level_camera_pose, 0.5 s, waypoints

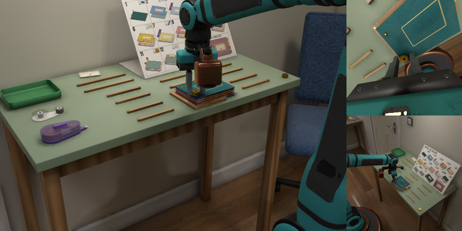R 65 493 1110, 0 100 0, 98 0 22, 29. Camera 1340, 0 46 89, 100 0 0
R516623528500600500598500522029

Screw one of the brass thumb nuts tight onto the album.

R516623528500600500594500466014
